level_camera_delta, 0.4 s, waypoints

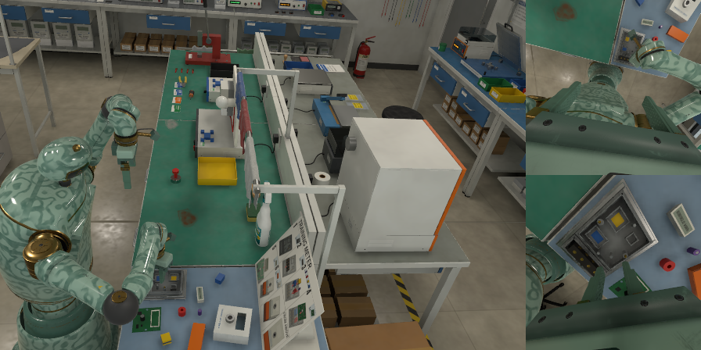R -259 1227 1045, 0 100 0, 95 0 -32, 32. L -344 853 1141, 0 100 0, 12 0 -99, 110. Base. Camera 2107, 6 58 81, 100 -9 0

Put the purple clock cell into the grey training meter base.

R567501465500555500500 L500500500 B500500500
